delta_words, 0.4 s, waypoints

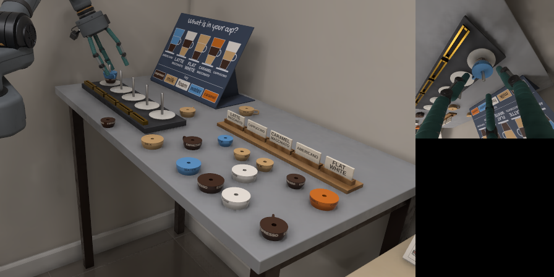R -326 359 1464, 44 90 1, -46 22 86, 76. Base. Camera 444, 2 39 92, 100 -5 0

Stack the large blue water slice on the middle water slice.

R right 34 up 40 near 68 tipnear 1 ccw 2 tipleft 3 close 3 B500500500
